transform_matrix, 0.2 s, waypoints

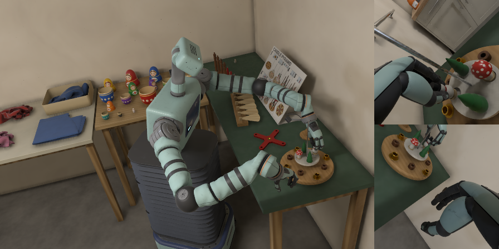R 574 -274 942, -1 0 -100, 72 70 0, 35, tips 12 15 104, 18 63 106, 4 63 105. L 669 16 907, 10 0 -100, -62 78 -6, 7, tips 13 -27 104, 18 -47 106, 3 -46 105. Base. Camera 674 -1178 1897, -37 74 -57, 93 34 -16
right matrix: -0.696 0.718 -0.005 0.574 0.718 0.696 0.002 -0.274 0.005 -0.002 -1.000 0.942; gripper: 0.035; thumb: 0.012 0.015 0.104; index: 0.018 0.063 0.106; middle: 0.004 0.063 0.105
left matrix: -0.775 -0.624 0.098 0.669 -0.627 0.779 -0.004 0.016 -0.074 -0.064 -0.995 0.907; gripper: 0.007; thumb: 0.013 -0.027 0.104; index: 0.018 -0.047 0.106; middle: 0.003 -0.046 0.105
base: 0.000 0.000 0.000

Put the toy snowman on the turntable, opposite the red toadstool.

right matrix: -0.696 0.718 -0.005 0.574 0.718 0.696 0.001 -0.274 0.004 -0.003 -1.000 0.942; thumb: 0.013 0.015 0.104
left matrix: -0.776 -0.625 0.080 0.668 -0.629 0.777 -0.024 0.012 -0.047 -0.069 -0.997 0.904; gripper: 0.000; thumb: 0.015 -0.038 0.101; index: 0.017 -0.038 0.103; middle: 0.003 -0.045 0.104
